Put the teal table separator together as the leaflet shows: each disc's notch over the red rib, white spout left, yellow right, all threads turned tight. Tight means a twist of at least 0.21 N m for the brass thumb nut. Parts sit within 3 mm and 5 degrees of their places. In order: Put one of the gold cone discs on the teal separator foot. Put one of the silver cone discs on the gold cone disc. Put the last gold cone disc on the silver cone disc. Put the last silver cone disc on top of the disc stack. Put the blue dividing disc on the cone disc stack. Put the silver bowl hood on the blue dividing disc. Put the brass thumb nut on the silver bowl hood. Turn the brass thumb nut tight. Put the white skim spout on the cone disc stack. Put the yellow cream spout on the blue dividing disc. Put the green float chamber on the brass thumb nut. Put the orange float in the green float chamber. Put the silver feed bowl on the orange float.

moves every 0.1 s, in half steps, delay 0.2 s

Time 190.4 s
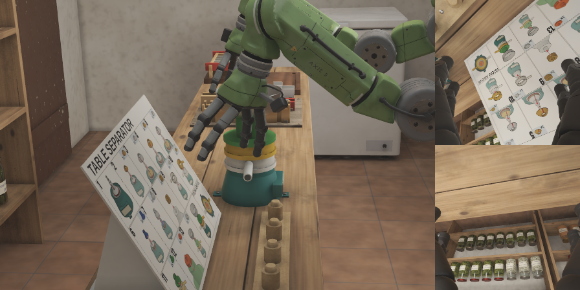C519 R506602663467594509474500403126t518414639i518586640m482586639r482414639e592579640 L503603542466594503433478429126t518574647i518426646m482426646r482574646e589585534

hold
hold
hold
hold
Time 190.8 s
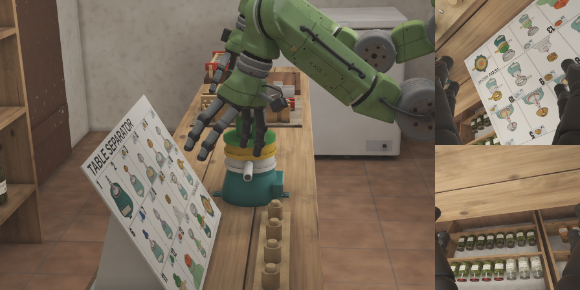C519 R506602663467594509474500403126t518414639i518586640m482586639r482414639e592579640 L503603542466594503433478429126t518574647i518426646m482426646r482574646e589585534

hold
hold
hold
hold
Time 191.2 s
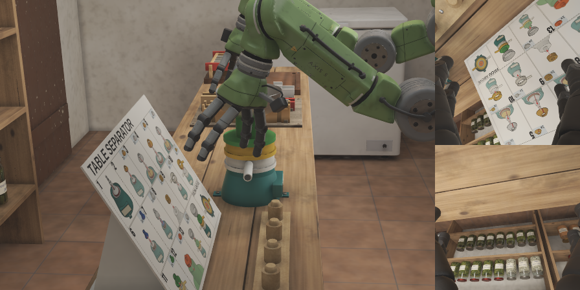C519 R506602663467594509474500403126t518414639i518586640m482586639r482414639e592579640 L503603542466594503433478429126t518574647i518426646m482426646r482574646e589585534

done
